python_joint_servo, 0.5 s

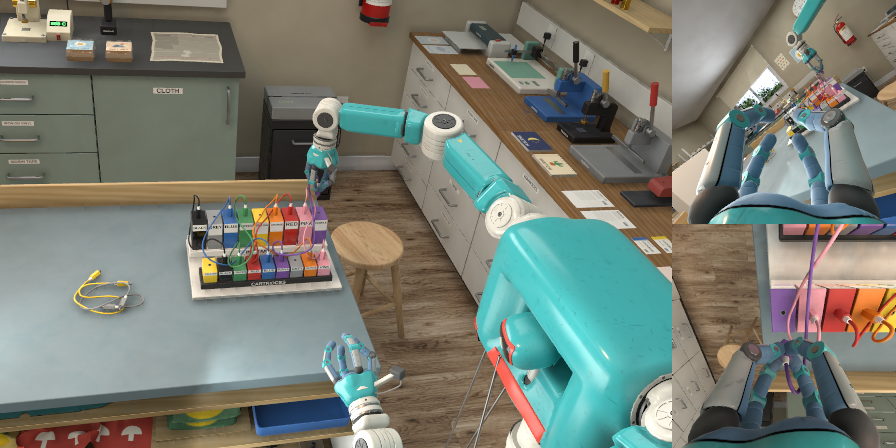R joints 30 97 -39 61 102 -85 19, 338 -736 181, 0 0 -100, 71 -70 0, 5, tips 0 -6 122, 8 0 122, 0 12 123, -10 0 123. L joints 60 20 -83 82 -133 -33 -74, 418 -150 184, 8 -96 26, -100 -8 1, 30, tips 0 22 123, 22 0 123, 0 -22 123, -22 0 123. Torso joints 511. Base. Camera 774 746 1123, -26 -78 -56, -96 24 12
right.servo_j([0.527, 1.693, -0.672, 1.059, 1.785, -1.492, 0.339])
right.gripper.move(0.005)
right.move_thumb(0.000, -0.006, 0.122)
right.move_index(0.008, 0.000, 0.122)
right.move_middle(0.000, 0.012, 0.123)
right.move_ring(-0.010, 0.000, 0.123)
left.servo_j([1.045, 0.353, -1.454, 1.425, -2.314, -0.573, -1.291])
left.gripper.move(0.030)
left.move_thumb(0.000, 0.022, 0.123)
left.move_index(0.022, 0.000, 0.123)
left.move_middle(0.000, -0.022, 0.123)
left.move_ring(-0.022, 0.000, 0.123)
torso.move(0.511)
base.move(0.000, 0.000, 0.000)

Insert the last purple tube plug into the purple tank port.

right.servo_j([0.410, 1.790, -0.667, 1.251, 1.849, -1.354, 0.441])
right.gripper.move(0.000)
right.move_thumb(0.000, 0.018, 0.103)
right.move_index(-0.025, 0.000, 0.092)
right.move_middle(0.000, -0.025, 0.091)
right.move_ring(0.025, 0.000, 0.090)
left.move_thumb(0.000, 0.021, 0.123)
left.move_middle(0.000, -0.021, 0.123)
left.move_ring(-0.022, 0.000, 0.124)
